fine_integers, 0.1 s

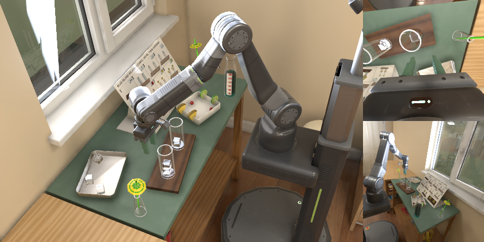R 473 313 187, 0 0 -100, 1 100 0, 43. Base. Camera -104 1158 1220, 34 -66 -67, -91 -41 -6
47291,31294,18747,-156,-31399,73,4327,0,0,0

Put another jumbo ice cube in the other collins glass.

50791,34111,17547,-2754,-31267,91,4327,1,10,3
